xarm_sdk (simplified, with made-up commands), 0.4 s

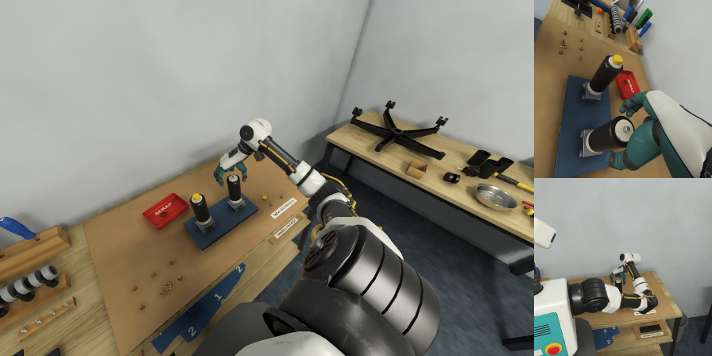R 476 -402 185, 0 0 -100, 62 78 0, 69, tips 15 6 124, 24 89 126, 6 90 125, -10 40 66, -21 40 59. Base. Head -51 42. Camera 64 -71 701, 43 -57 -70, -78 -62 3
arm.set_servo_cartesian([475.5, -401.9, 184.6, 179.9, -0.1, 141.5])
arm.set_gripper_position(609)
arm.move_thumb(15.0, 5.9, 124.4)
arm.move_index(23.9, 89.2, 125.6)
arm.move_middle(6.5, 90.2, 125.5)
arm.move_ring(-10.1, 40.2, 65.8)
arm.move_little(-21.1, 39.5, 59.2)
base.move(0.0, 0.0, 0.0)
head.move(-51.4, 42.3)

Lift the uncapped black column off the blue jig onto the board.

arm.set_servo_cartesian([475.1, -401.4, 184.7, 179.9, -0.1, 141.5])
arm.set_gripper_position(518)
arm.move_thumb(15.0, 11.0, 124.3)
arm.move_index(23.9, 85.9, 125.7)
arm.move_middle(6.5, 83.6, 125.3)
arm.move_ring(-9.5, 40.2, 66.0)
arm.move_little(-20.9, 39.5, 59.3)
